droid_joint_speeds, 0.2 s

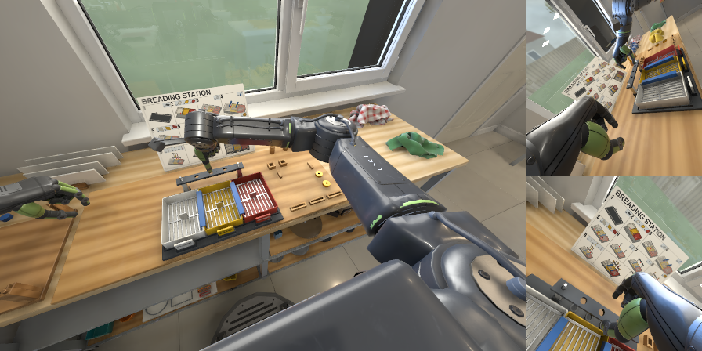R joints 83 16 -83 90 47 -84 73, 558 1 955, 0 -1 -100, 100 0 0, 27, tips 15 17 124, 15 76 125, 7 43 74, -10 40 66, -21 39 59. L joints 108 78 -114 95 135 -47 -58, 483 337 980, 15 -20 -97, -56 79 -25, 9, tips 15 -30 125, 16 -64 125, 6 -43 74, -10 -40 66, -21 -39 60. Torso joints 405. Base. Camera 97 -25 1372, 62 -23 -75, -35 -94 0

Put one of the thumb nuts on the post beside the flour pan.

[0.00, 0.00, 0.00, 0.00, 0.00, 0.00, 0.00, 0.66, 0.000, -0.022, 0.007, 0.005, 0.030, 0.008, -0.003, 0.003, 0.043, 0.000, 0.000, 0.000, 0.000, 0.000, 0.000, 0.00, 0.00, 0.00, 0.00, 0.00, 0.00, 0.00, 0.91, 0.000, 0.000, 0.000, 0.000, 0.000, 0.000, 0.000, 0.000, 0.000, 0.000, 0.000, 0.000, 0.000, 0.000, 0.000, 0.000, 0.000, 0.000, 0.00]
